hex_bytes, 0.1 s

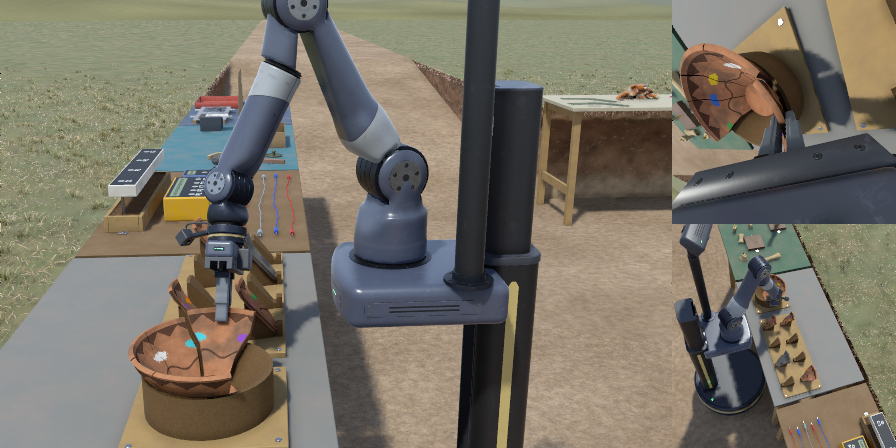R -194 513 1177, -2 90 -44, 6 44 90, 9. Base. Camera 623, 0 29 96, 100 0 0

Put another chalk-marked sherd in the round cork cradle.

80780981B800800800FEF800800800
